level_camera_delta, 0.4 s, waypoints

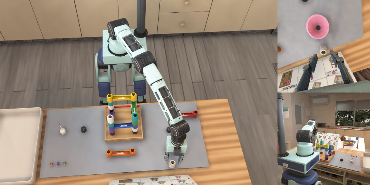R 203 1454 535, 0 99 -17, 100 0 -4, 53. Base. Camera 1541, 1 83 55, 100 -1 0

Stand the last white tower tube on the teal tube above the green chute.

R501545500500500500500 B500500500
